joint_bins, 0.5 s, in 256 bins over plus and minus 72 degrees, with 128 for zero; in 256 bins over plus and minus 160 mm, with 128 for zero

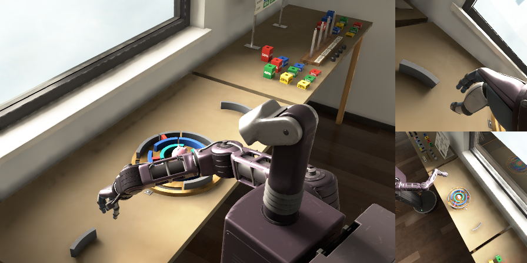R joints 71 15 -90 74 40 -61 67, 607 19 878, 0 1 -100, 100 10 0, 28, tips 12 19 105, 20 60 105, 5 60 105, -9 33 55, -18 33 50. Torso joints 695. Base. Camera -258 523 1847, 59 -58 -56, -69 -73 3

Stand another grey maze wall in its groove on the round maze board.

126 99 126 90 133 140 115 91 128 128 128 128 128 128 128 128 128 128 128 128 128 128 128 128 128 128 128
